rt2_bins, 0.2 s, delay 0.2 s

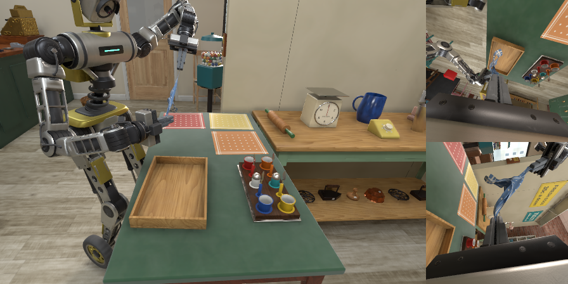R 444 -87 230, 14 99 -1, -10 3 99, 2. L 361 110 373, 16 -55 -82, 87 47 -15, 2. Base. Camera 909 -700 543, -38 80 -46, 89 45 4

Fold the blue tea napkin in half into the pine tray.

0 130 125 126 130 137 131 255 128 129 129 130 125 126 255 128 128 128
